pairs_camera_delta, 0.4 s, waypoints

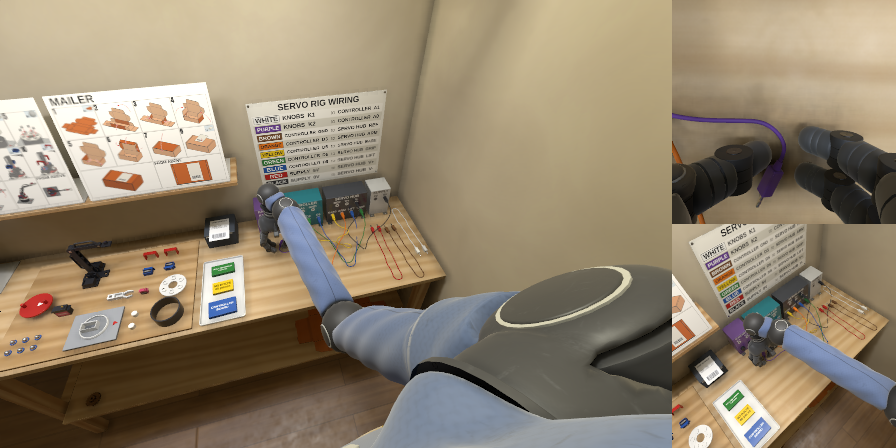R -229 86 1194, -1 70 71, -98 14 -15, 19, tips 0 -21 177, 15 20 178, -15 20 178. Base. Head -34 45. Camera 944, 0 -70 -71

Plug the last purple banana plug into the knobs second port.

position x=+2 y=-17 z=+21 rotation rx=-0.2 ry=+11.5 rz=+13.6 grip=+2 thumb thumb_x=+0 thumb_y=-1 thumb_z=+0 index index_x=+0 index_y=+1 index_z=+0 middle middle_x=+0 middle_y=+2 middle_z=+0 | head pan=+0.1 tilt=+0.0
